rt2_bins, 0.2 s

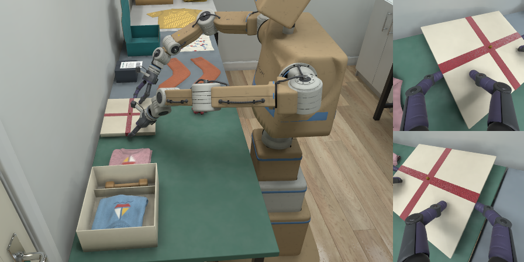R 617 -282 832, 50 48 -72, 49 -84 -22, 54, tips 0 -31 146, 0 40 147. L 603 -57 831, 56 -40 -73, -38 -90 20, 51, tips 0 30 145, 0 -38 146. Base. Camera 346 1116 1694, 0 -80 -60, -100 1 -1

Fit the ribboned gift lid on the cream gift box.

0 128 128 130 128 128 128 170 128 128 128 128 126 128 127 128 130 128 129 128 183 128 127 128 128 129 128 128 128 128
